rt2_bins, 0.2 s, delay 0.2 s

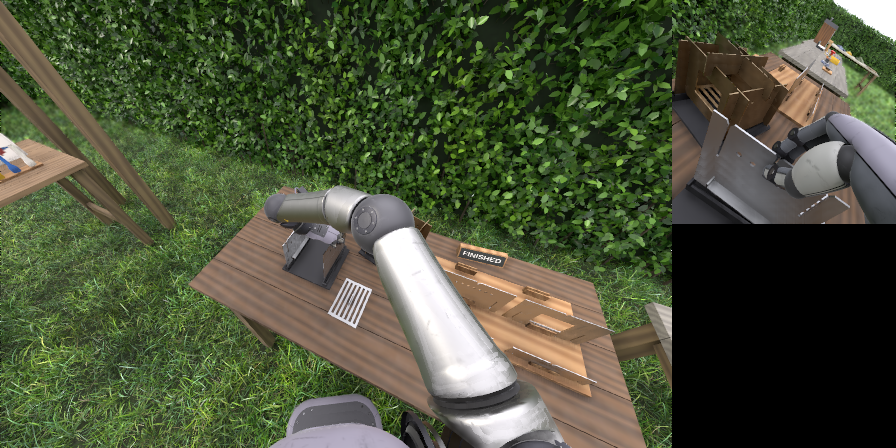R 533 -44 971, 25 -27 -93, -50 -86 11, 0, tips 13 33 104, 20 43 105, 6 42 105, -9 36 47. Base. Camera 131 -8 1496, 66 -6 -75, -9 -100 0

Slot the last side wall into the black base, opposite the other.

0 128 128 128 128 128 128 255 128 128 128 128 128 128 128 128 128 128 128 128 128 128 128
